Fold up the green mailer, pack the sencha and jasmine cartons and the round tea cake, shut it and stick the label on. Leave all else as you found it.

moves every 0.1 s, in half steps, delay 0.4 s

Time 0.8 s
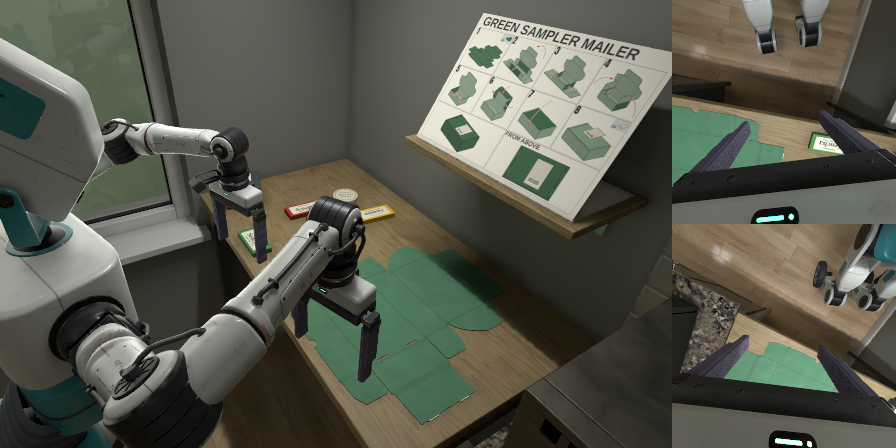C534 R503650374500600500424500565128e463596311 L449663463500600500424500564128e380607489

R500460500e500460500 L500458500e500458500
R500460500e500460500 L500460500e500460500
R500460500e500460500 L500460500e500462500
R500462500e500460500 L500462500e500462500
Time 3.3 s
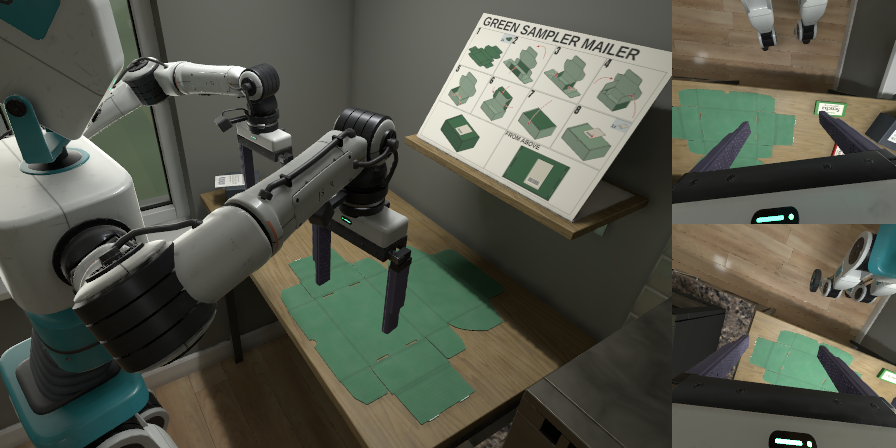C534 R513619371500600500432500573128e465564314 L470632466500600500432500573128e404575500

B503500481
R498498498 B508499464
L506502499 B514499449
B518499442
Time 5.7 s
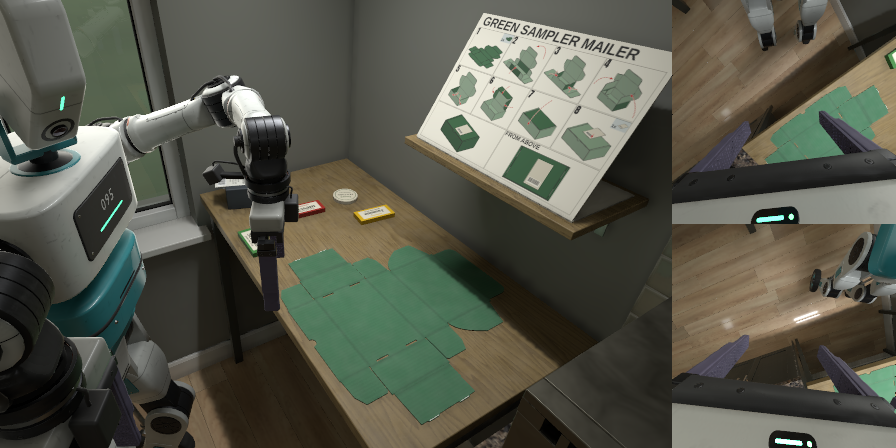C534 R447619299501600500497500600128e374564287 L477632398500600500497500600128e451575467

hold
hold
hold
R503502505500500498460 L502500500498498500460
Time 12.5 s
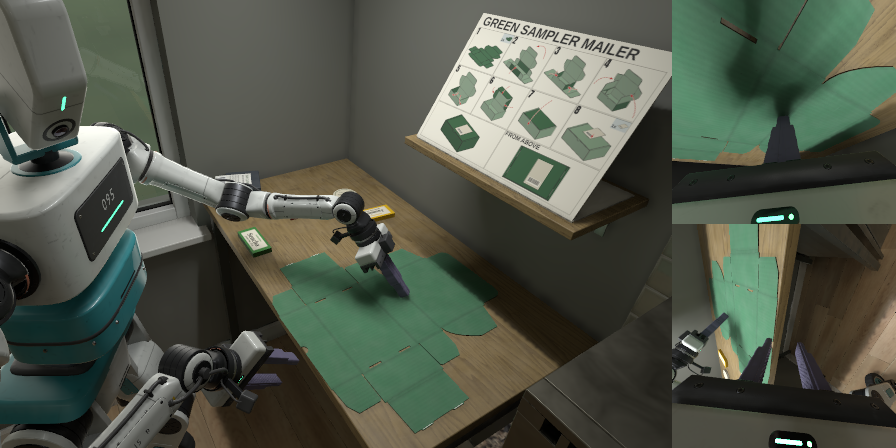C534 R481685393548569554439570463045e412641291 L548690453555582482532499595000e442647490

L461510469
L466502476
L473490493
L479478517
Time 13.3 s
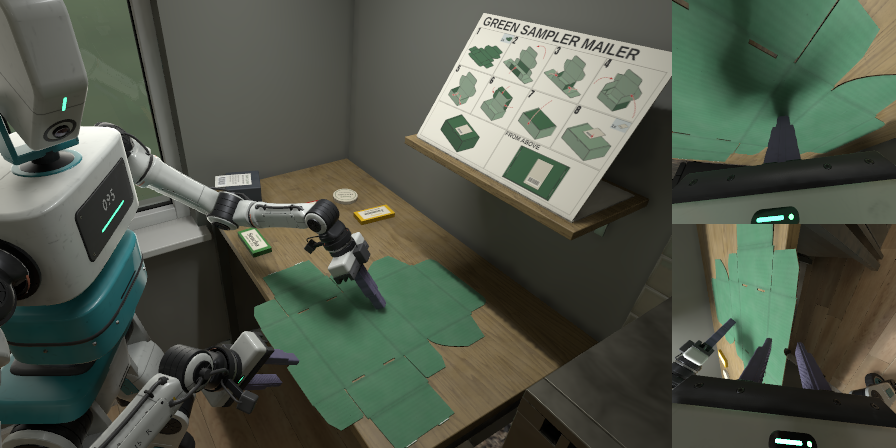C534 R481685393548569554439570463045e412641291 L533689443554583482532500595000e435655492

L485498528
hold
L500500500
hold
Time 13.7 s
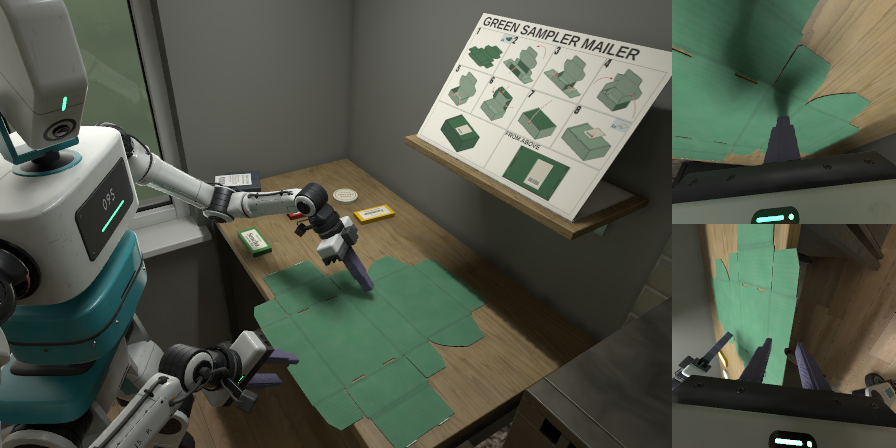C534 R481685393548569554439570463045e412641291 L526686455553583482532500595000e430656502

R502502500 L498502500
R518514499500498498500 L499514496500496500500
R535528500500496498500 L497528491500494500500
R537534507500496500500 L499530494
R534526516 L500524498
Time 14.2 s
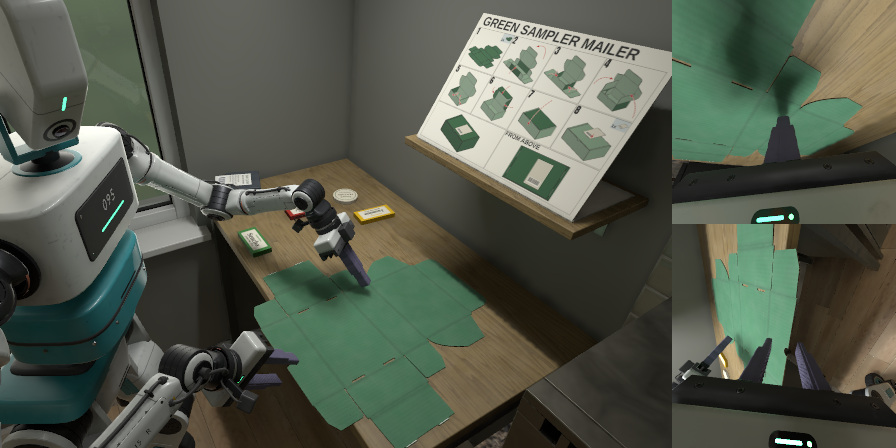C534 R481685393548569554439570463045e412641291 L525686458553583482532500595000e428656505

R525490517
R520450512 L498512500
R519426509498500502500
R518420513497500504500
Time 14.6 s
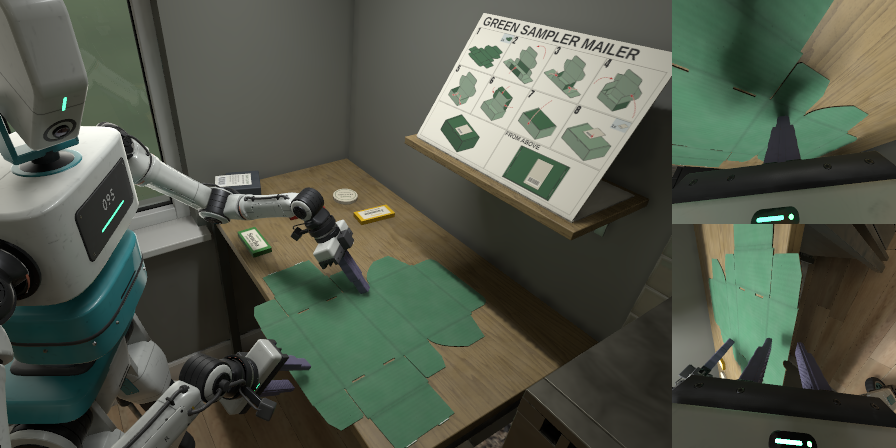C534 R488691394547569555441571462045e414643293 L525691456554583483530500596000e427658503

R523422516497500506500
R529426519497500508477
R536432525496500509500
R544438528494502511466
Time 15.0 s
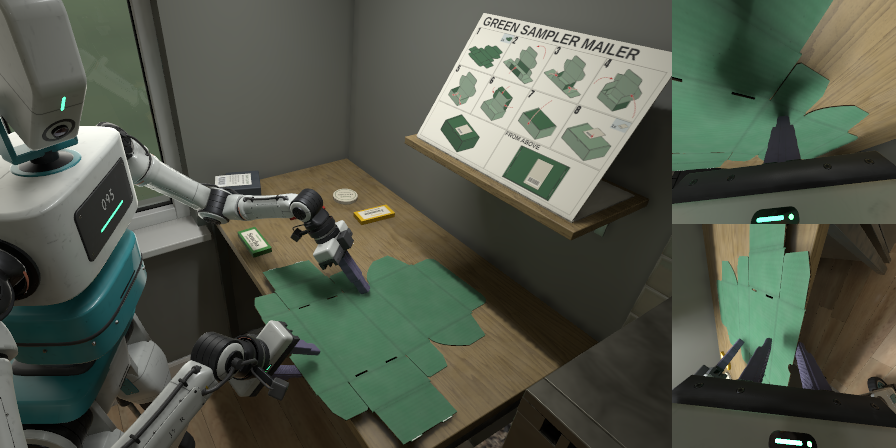C534 R492680396546570554440569460045e421642296 L525691456555582483529500596000e426659503

R549446531489502514500
R551454535489500518460
R549462533489500518500
R540474525489502516500
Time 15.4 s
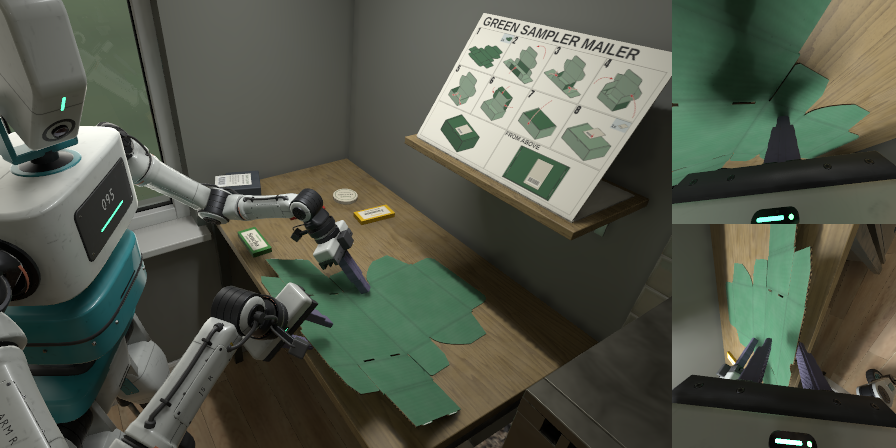C534 R498665400541575552435564458045e432636302 L525690456555582483529500596000e426659503

R527492517
hold
hold
hold
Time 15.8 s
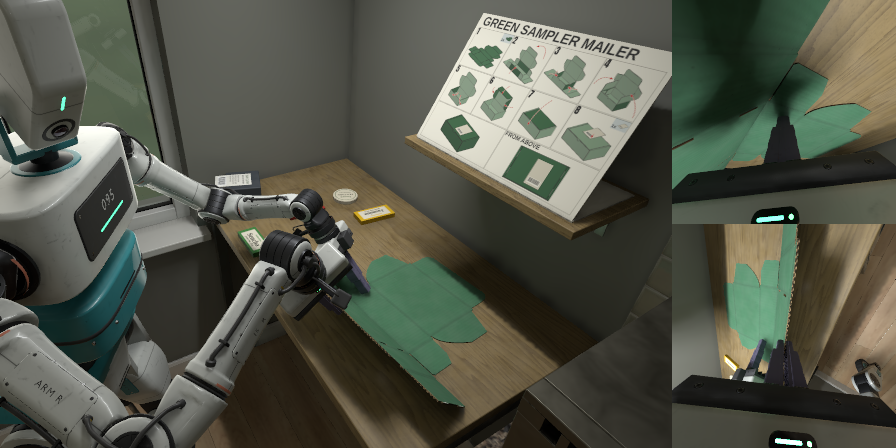C534 R508654407530584545429551452003e448628317 L525690456555582483529500596000e426659503

L487482502
R504516499 L479450506
R486528489507502495500 L482420521493498503500
R465542478511498486500 L483414536483494503500
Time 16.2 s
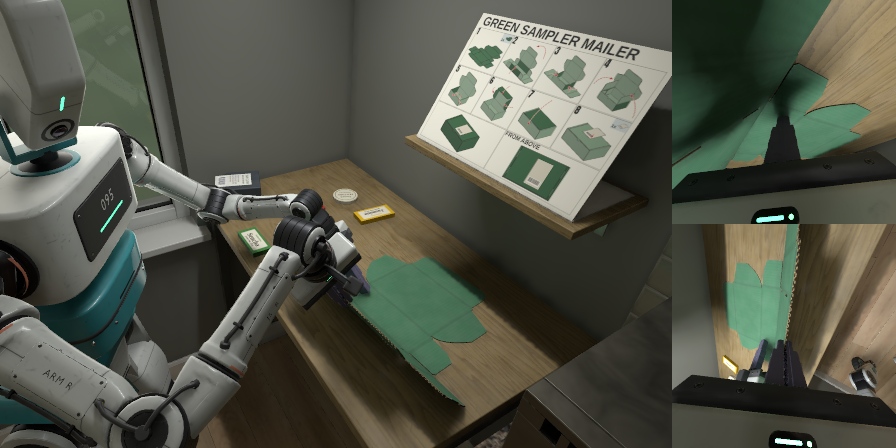C534 R510653408528585544428549451003e452625322 L525690456555582483529500596000e426659503

R460554475513498482500 L494428556469490505500
R461562477513498484500 L505448574458486507500
R467568482513498484500 L513456586452484506500
R470570487513496484500 L515456586450484505500
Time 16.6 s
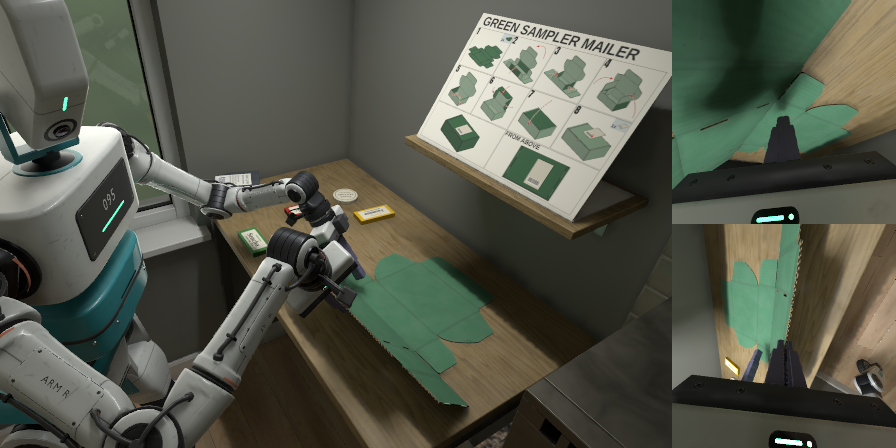C534 R508657407533582546430554454003e449628319 L521678460554582481528504596000e427657506

R475574490515496484500 L513456586450484505500
R483576493515496486500 L514460584452484506540
R489570496512498488500 L519482578452484506540
R492560497510498490500 L522508569452484506540
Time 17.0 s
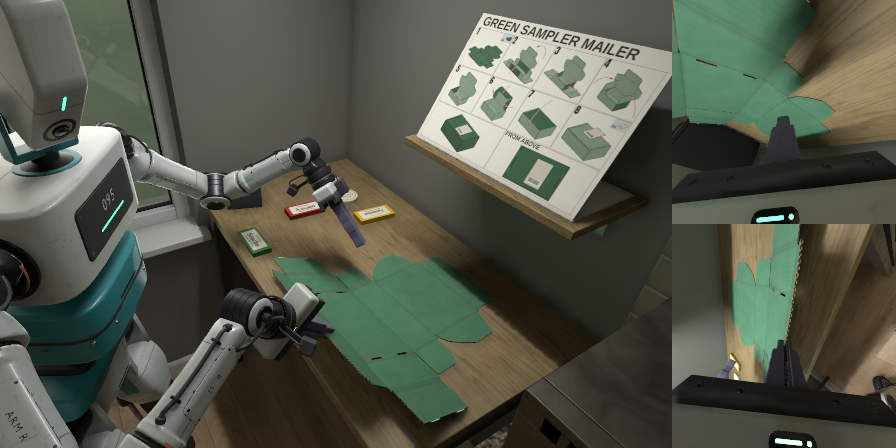C534 R501670402546570554441570460003e434639305 L522666476553575461517536592000e423654514

R496538499 L525540553454484506540
L526560539459486505540
R500512498497500506500 L522558526467488504540
L515544517479490502530
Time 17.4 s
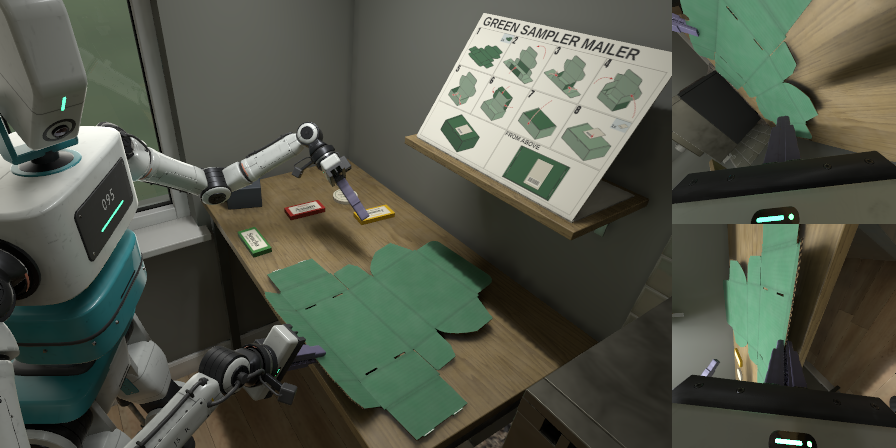C534 R497685401554557562452581467003e419646298 L526660494556559442505568573000e422652518

L507524507491494503500
L504510503498498502500
R500510498497500508500
hold
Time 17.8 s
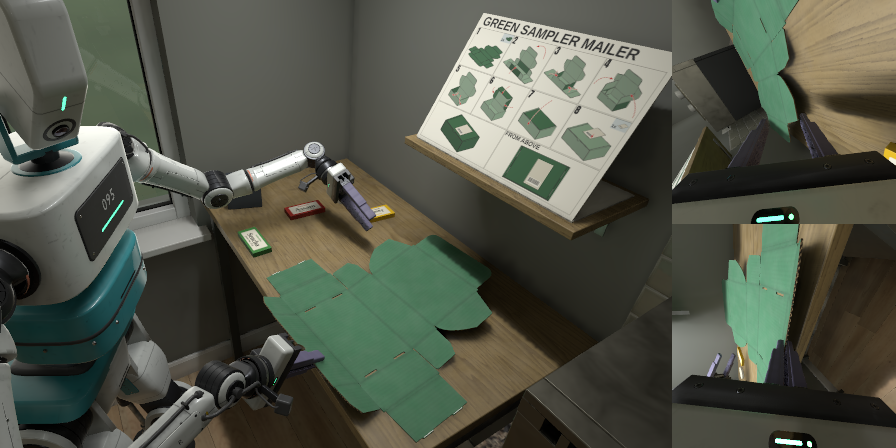C534 R497687401556553564456584468003e415648297 L531671502560542432496586550068e423653515

hold
hold
hold
hold
L502502502
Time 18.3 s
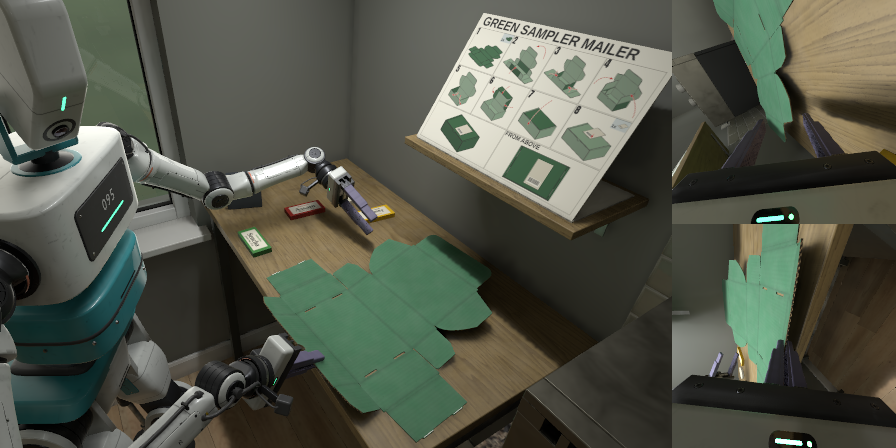C534 R497687401556554564456584468003e415648297 L531673502561541432495588548070e423653515

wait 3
L523512484500498502500
L544524467500496502500
L550528458
L545522455499500496500
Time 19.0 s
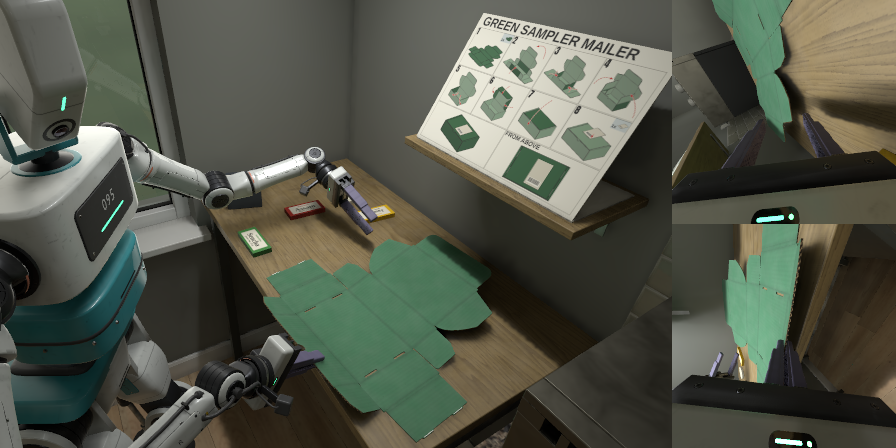C534 R497687401556554564456584468003e415648297 L531673503561541432495588548070e423653515

L531496453497502485500
L519468451497506473470
L511454447495510460500
L511452441494514454460
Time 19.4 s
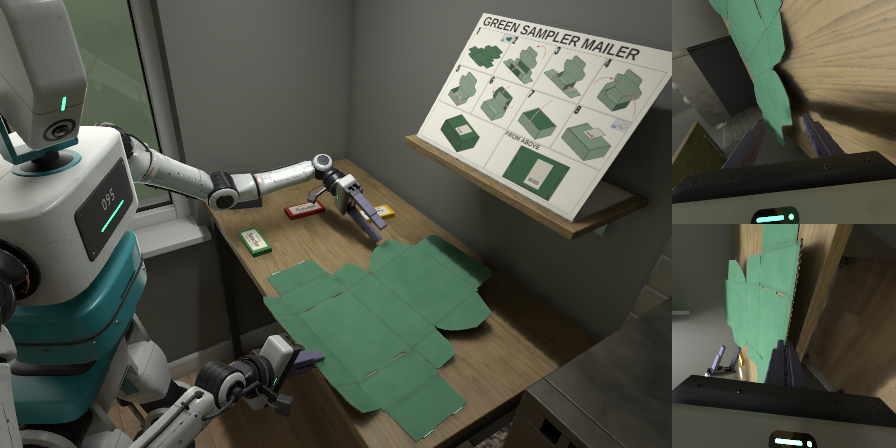C534 R497687401555554564456584468003e415648297 L539677497561541433494588548070e429651511

L510458445494516452460
L507462450498516453466
L496468455506514454500
L485466457514512456500
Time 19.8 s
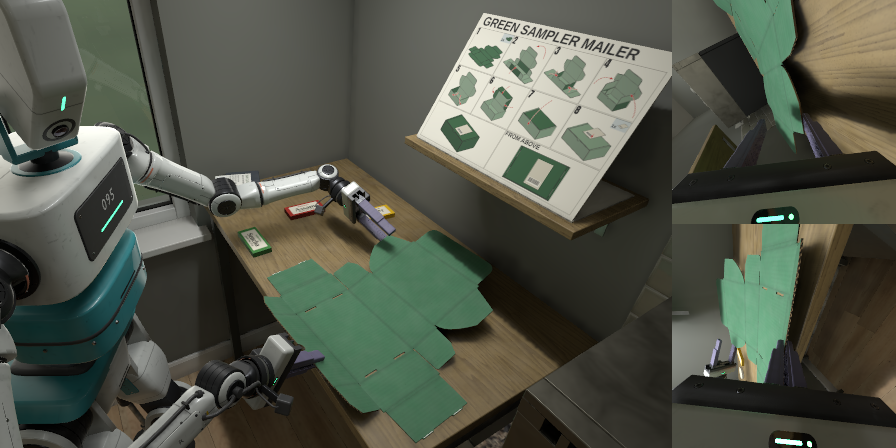C534 R497687401555554563455584468003e415648297 L543672486565526428513588545055e431654504

L469462456520506457500
L455458453526502456500
L442458447530500455500
L433464441531502453500
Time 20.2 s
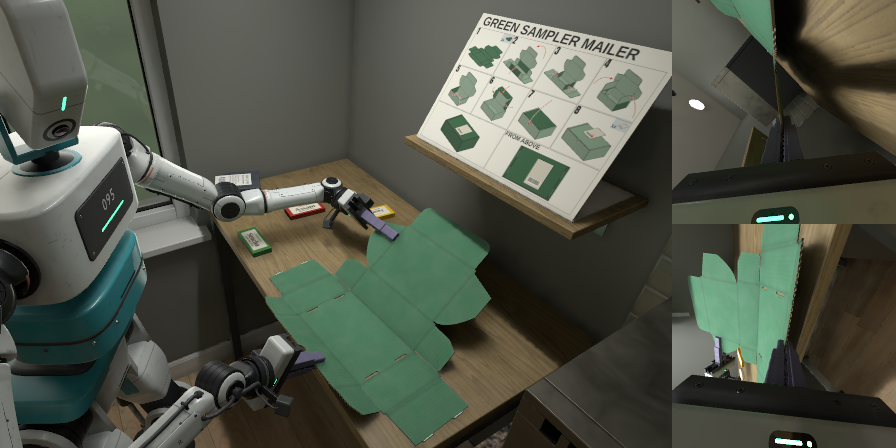C534 R497687400556554563455584469003e415648297 L544663475561504421549577542002e434653499

L428474438533504453500
L426486436533504453500
L424502434535504453500
L424514434537504454500
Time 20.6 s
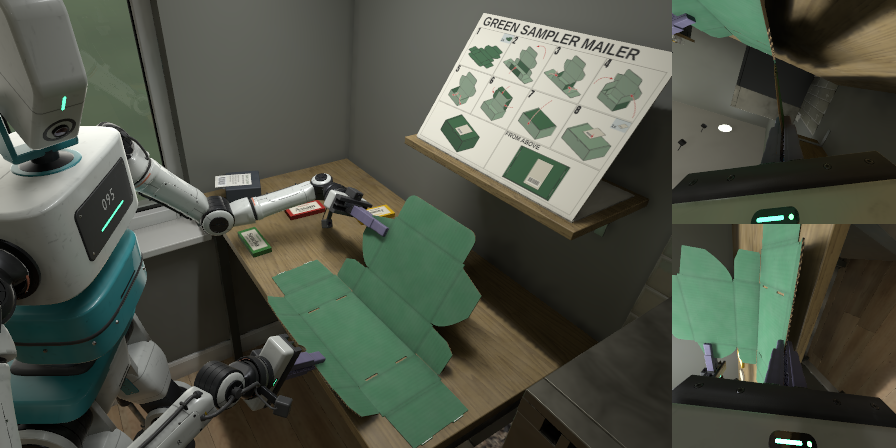C534 R497687400557554562454584469003e415648297 L535653467560501420571545554002e425663495

L424528434536504456500
L426540434538504458500
L430552435540502458500
L436558438540502458500
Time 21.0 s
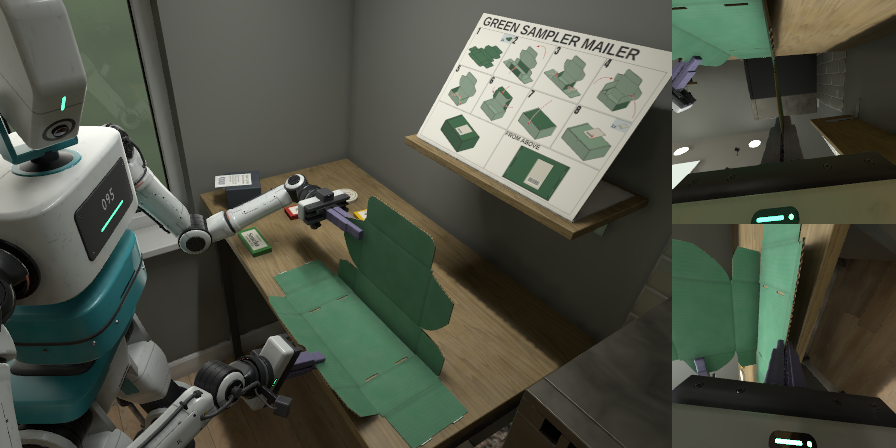C534 R497687400557554562454584470003e415649297 L519648456560498420580500560002e410674490

L445562445537502462500
L454562451535500466500
L467554460529500475500
R492512511 L479542468521498483500
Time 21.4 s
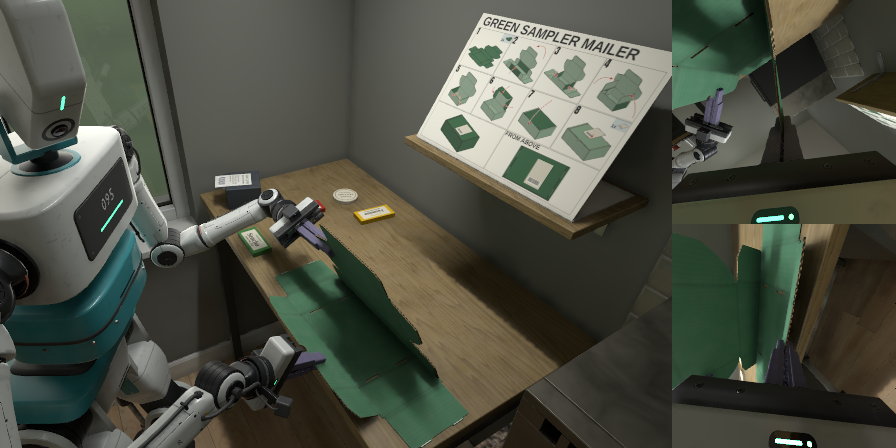C534 R498687400557554562454584470003e415649297 L502653444559497420571455554002e393680483

L490530474513498496500
hold
L501514482503500509500
hold
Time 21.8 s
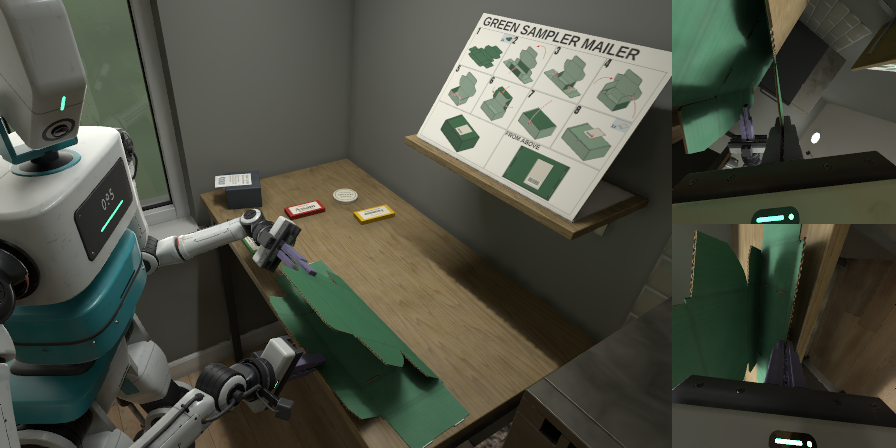C534 R498687399556554563454584469003e415648297 L491663437558497419552424540002e380682479

L512502490495500517500
L525486498489500528500
L541470511481500537500
L553458522474498544500
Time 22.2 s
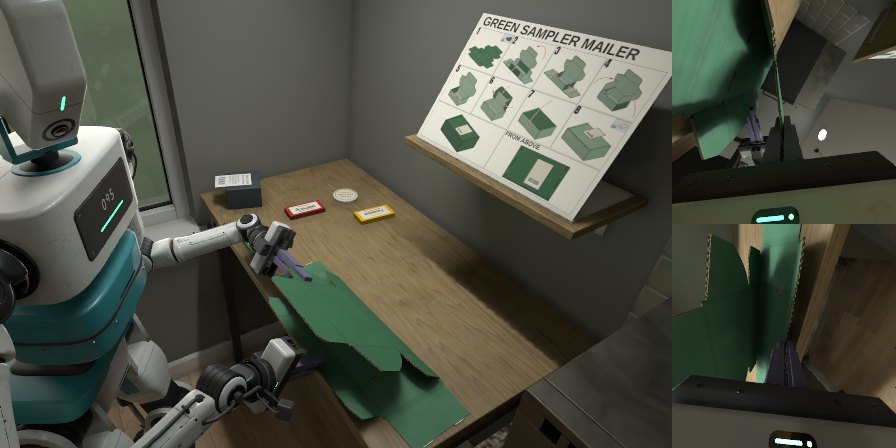C534 R498687399556554563454584469003e415647296 L489665435558497419547420537002e378682478

L562456529469498549500
L569462537466498553500
R493504515489494514500 L572470541466500553500
R497496516481494527500 L575476546465500551538
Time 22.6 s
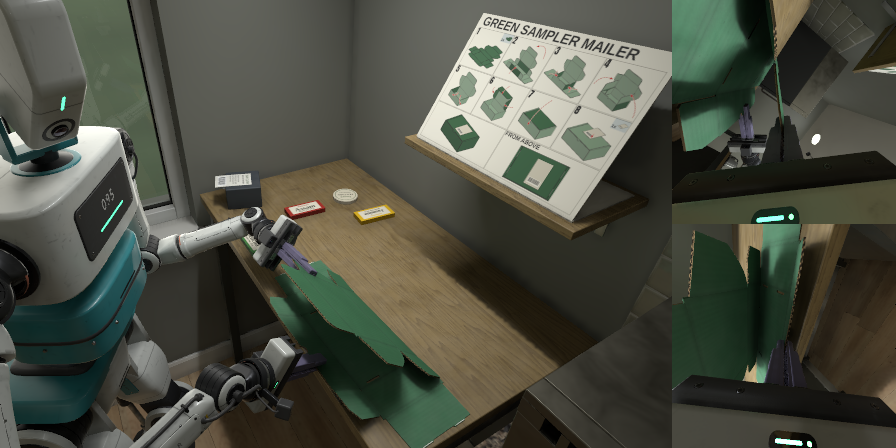C534 R498687399557554562454584470003e415648297 L493661438558498418558431543002e383682481

R503490519473492538500 L571486545467500547500
R509488520468492545500 L562492541470498541500
R509488518463492546500 L553498536473498536500
R507492516464492544500 L547502533476500532500
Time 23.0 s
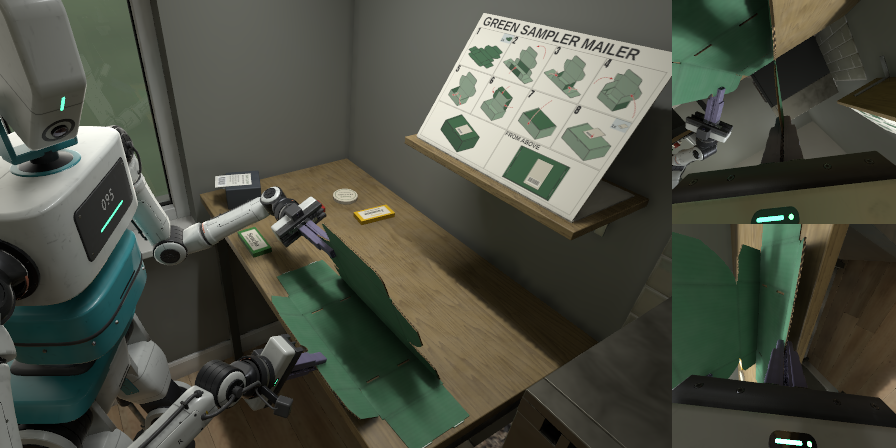C534 R498686400556556561452582469003e416648298 L507651447558500419577468555002e399678487

R504494513469494537500 L534504537481498527500
R503498509475494526500 L516506546486494524500
R500500500483498515500 L488508565491488519500
L465506583496484513500e455514524
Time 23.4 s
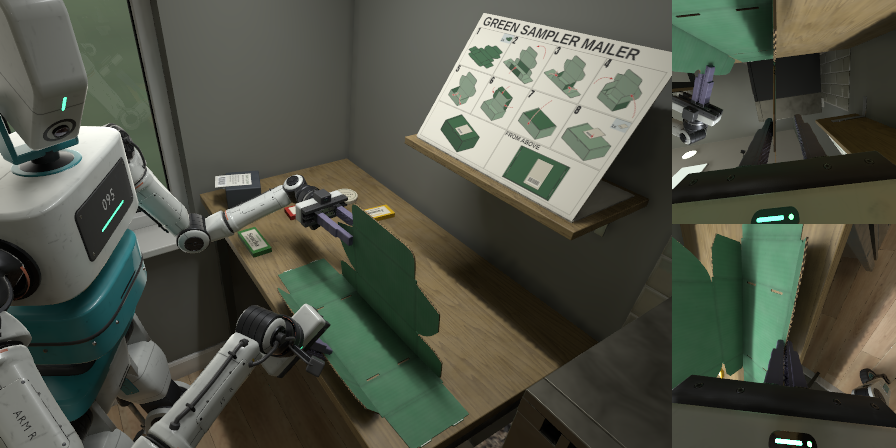C534 R501683403533581548431555454003e436641309 L520649456558500419581505558040e412672492

L453506593498484512500
L453510591498484514460
R491502503494506501500 L473524570495484528500
R482500509494516501500 L499540542494486544500
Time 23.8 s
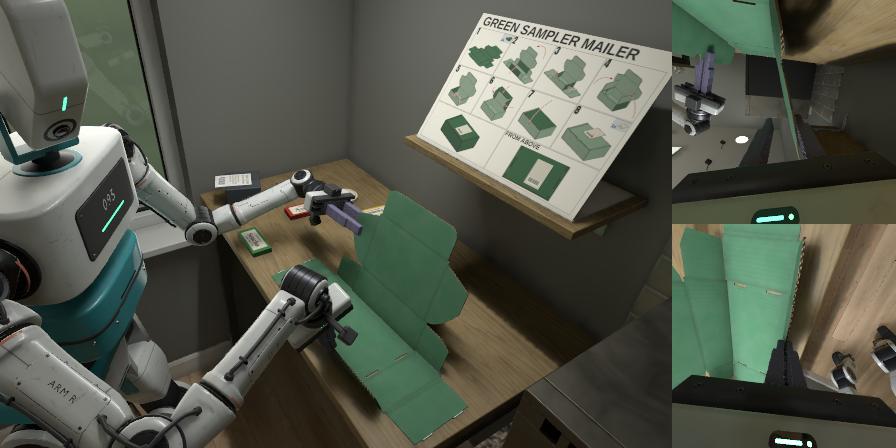C534 R502682405515592536422534447003e448635322 L524650466562501421576526560040e414670496

R477500514494526501500 L519554518494490554500
R477500516496530501500 L530562505493490560500
R479502515496526501500 L533564500491490563500
R484504511496520501500 L531564497491488563500
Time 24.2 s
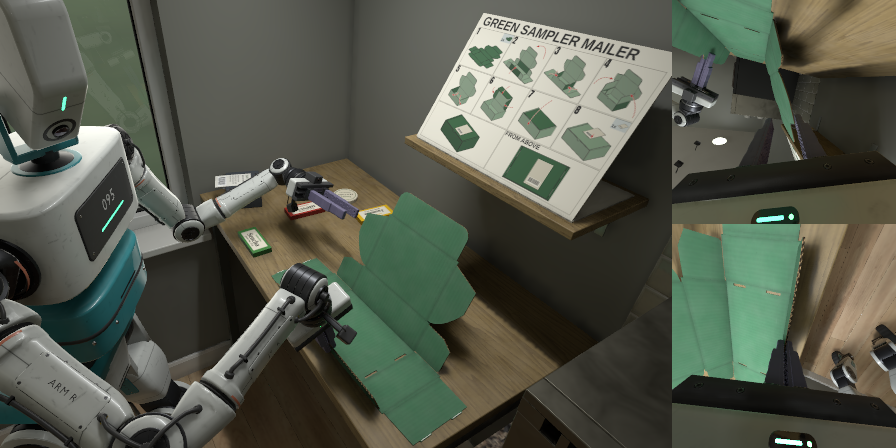C534 R501682405516592535421533448003e448635322 L515652485570509430563538568040e403672503

R493504507496512501500 L529564497493488564500
L529562499493490562500
L525554498494492556500
L521546498493492550500
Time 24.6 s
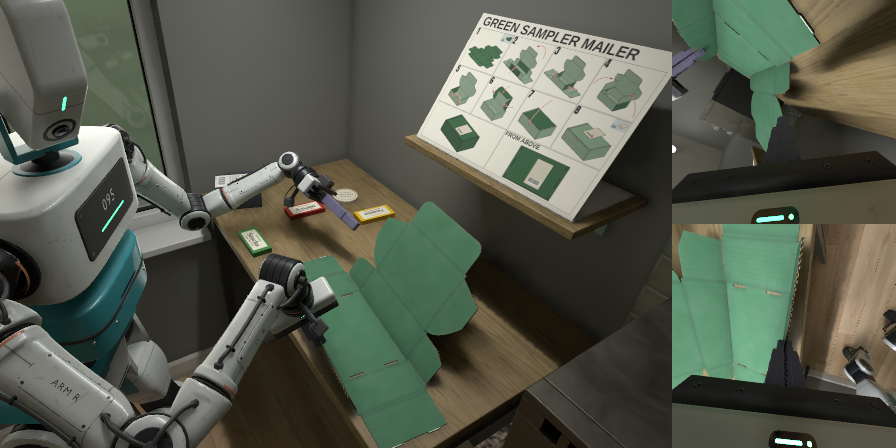C534 R496681409522593531412533465003e447637323 L520665487566535433535564569000e409666510

L514536499495492538500
L510524500497494526500
L506514499500498514500
hold
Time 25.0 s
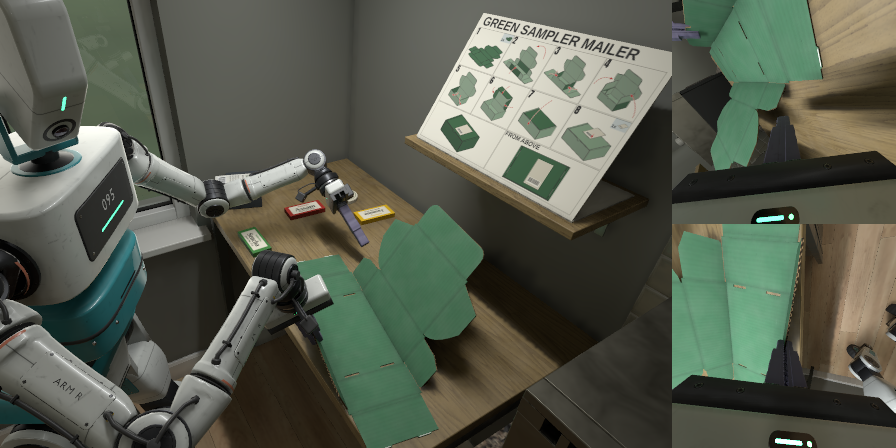C534 R495681410524593529411533469003e448637324 L526678487549558435497575566000e423656511

hold
hold
L501510474
L500518445
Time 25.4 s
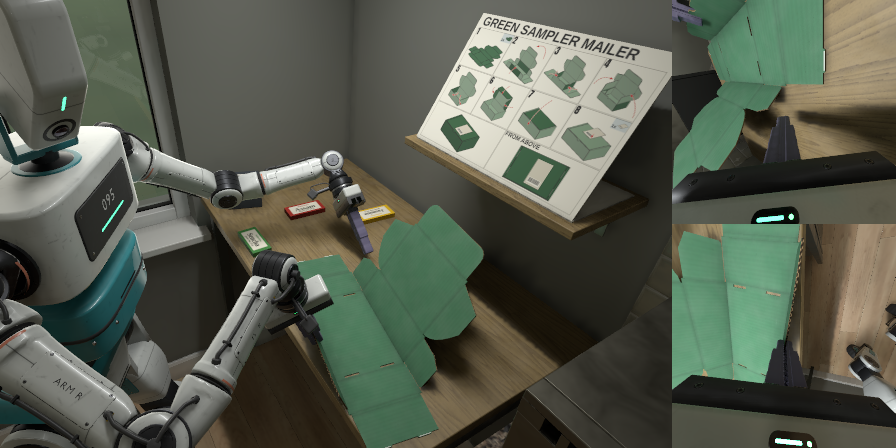C534 R495681410524593529411533469003e448637324 L529684486537566435479575563000e432649509

L485514436500498498500
L469502444501496496500
L453488455501492494500
L447478458501490492500
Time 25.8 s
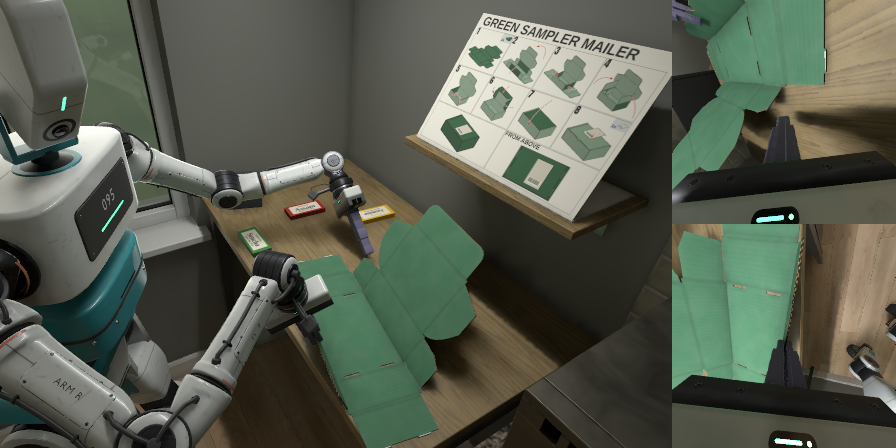C534 R495681410524593529411533469003e448637324 L529685484538566435478574563000e432650508

L454480449504490491500e440548483
L468484438504490491500
L487494427502490490500
L505504426502490490500
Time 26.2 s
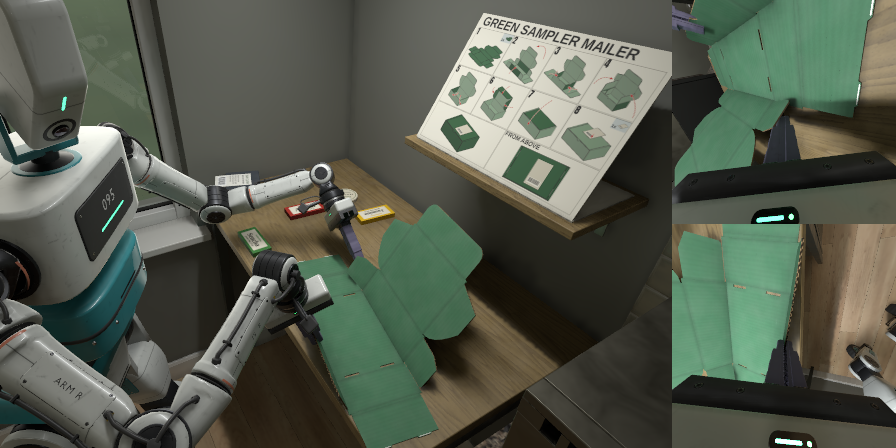C534 R495681410524593529411532469003e448637324 L522685472542566437478574563000e422661506

L526516432502488488500
L543524443504488489500
L548528460504488489500
L545524477504488491500
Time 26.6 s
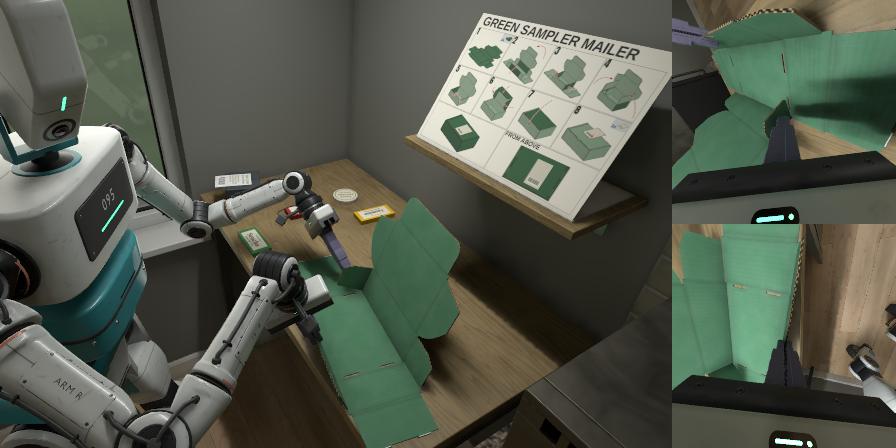C534 R495681410524593529411533469003e448637324 L515682459552564444478574564000e412670500

L526516492501492494500
L504504501
L467498504
L435490509
